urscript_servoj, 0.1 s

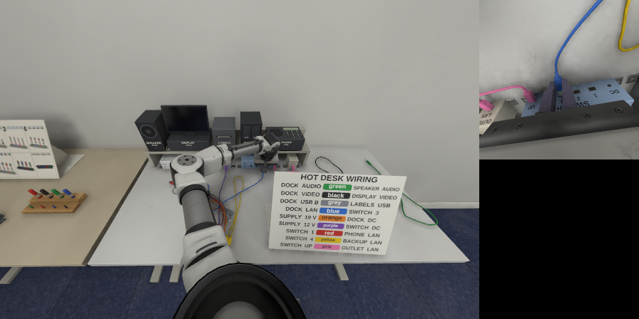R joints -30 86 99 86 -75 -74 -60, 845 -127 32, 24 1 -97, -1 100 1, 13. Torso joints 656. Base. Head 0 43. Camera 253 0 653, 73 0 -68, 0 -100 0
servoj([-0.5229, 1.5073, 1.7279, 1.5067, -1.3007, -1.2902, -1.0493])
rq_move(225)
set_torso([0.656])
set_base([0.000, 0.000, 0.0000])
set_head([-0.0013, 0.7506])

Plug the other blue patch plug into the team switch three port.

servoj([-0.5126, 1.5042, 1.7242, 1.4842, -1.3017, -1.2879, -1.0370])
rq_move(255)
